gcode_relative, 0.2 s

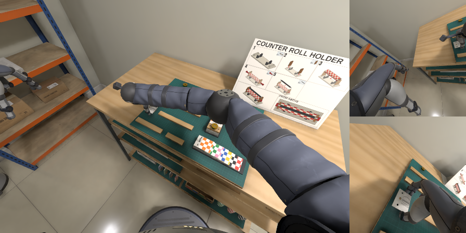R 612 75 31, 2 -1 -100, 82 -57 3, 52, tips 15 14 125, 24 80 126, 6 81 125, -10 40 63, -21 39 57. L 449 414 271, 0 0 -100, -100 0 0, 96, tips 15 12 123, 23 -106 124, 6 -106 125, -10 -40 67, -21 -39 60. Base. Head -3 51. Camera 126 -4 560, 63 -4 -78, -6 -100 0

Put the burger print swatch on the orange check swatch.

T1 G91 G1 X0.1 Y-0.1 Z8.1 A0.0 B0.0 C0.0 S36.9
T1 M100 (thumb) 0.0 1.4 -0.2
T1 M100 (index) 0.6 -2.1 -0.5
T1 M100 (middle) 0.0 -3.3 -0.3
T1 M100 (ring) 0.0 0.0 -2.5
T1 M100 (little) 0.5 0.5 -1.3
